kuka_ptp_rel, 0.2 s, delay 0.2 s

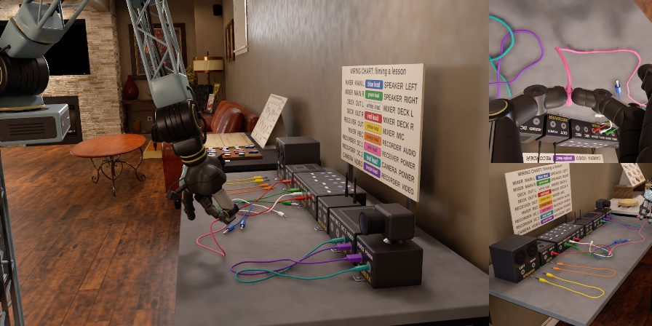R joints 45 47 -3 117 -112 -29 -43, 538 -355 113, 35 23 -91, -38 92 8, 4, tips 0 -16 158, 30 94 176, 0 11 161, -30 94 176. Torso joints 642. Camera 285 -1398 469, 29 94 -20, 95 -30 -3

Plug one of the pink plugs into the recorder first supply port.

PTP_REL {A1 -2.74, A2 1.90, A3 0.43, A4 -3.54, A5 3.60, A6 2.88, A7 5.12}
GRIP(0.0)
